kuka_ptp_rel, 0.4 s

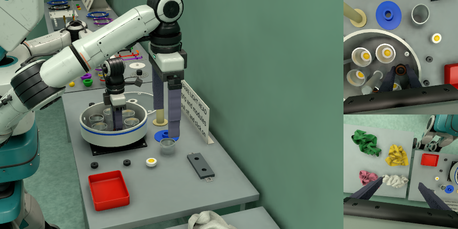R joints 145 43 -126 57 -61 115 -172, 463 -423 404, 0 0 -100, 0 100 0, 128. L joints 99 33 -102 108 -85 80 76, 417 115 70, -1 -1 -100, 4 -100 1, 36. Torso joints 364. Camera 246 -1251 866, 24 85 -47, 96 -27 0

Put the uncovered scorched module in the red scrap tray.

R: PTP_REL {A1 -0.10, A2 -0.13, A3 0.00, A4 -0.25, A5 0.01, A6 0.03, A7 -0.12}
L: PTP_REL {A1 5.46, A2 -0.27, A3 2.20, A4 -0.59, A5 5.85, A6 3.77, A7 -0.65}
L: GRIP(26.3)
